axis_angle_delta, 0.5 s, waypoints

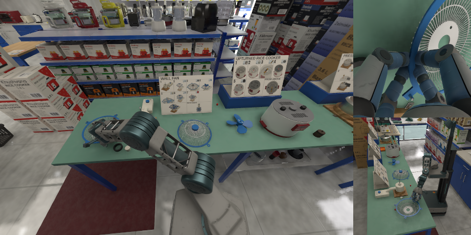R 385 666 906, 33 40 -86, 93 2 37, 1, tips 0 -10 157, 14 0 155, 0 10 157, -13 0 157. Base. Head 7 47. Camera 19 174 1556, 68 9 -73, 13 -99 0

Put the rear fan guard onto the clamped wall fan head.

position: 0.1 -1.6 4.2; rotation: 0.84 -0.52 0.15 0.8; gripper: 0.0; thumb: 0.0 2.0 -1.4; index: -2.6 0.0 -1.8; middle: 0.0 -3.1 -2.3; ring: 3.1 -0.1 -2.2
